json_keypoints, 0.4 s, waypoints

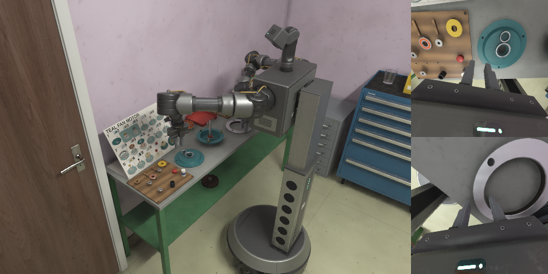R 352 -185 31, 0 0 -100, 85 -53 0, 42. L 474 330 133, 0 0 -100, -30 -95 0, 23. Base. Camera -494 1378 1121, 50 -67 -55, -80 -60 0
{"right": {"points": [352.6, -185.3, 151.2, 326.0, -169.0, 31.2, 378.8, -202.0, 31.1]}, "left": {"points": [474.1, 330.4, 253.2, 467.3, 309.7, 133.3, 480.3, 350.4, 133.2]}, "base": [0.0, 0.0, 0.000]}

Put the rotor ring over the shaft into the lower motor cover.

{"right": {"points": [352.0, -186.0, 125.4, 325.5, -169.7, 5.4, 378.2, -202.7, 5.4]}, "left": {"points": [474.2, 330.3, 253.2, 467.4, 309.5, 133.3, 480.4, 350.3, 133.1]}, "base": [-0.3, 0.0, 0.000]}
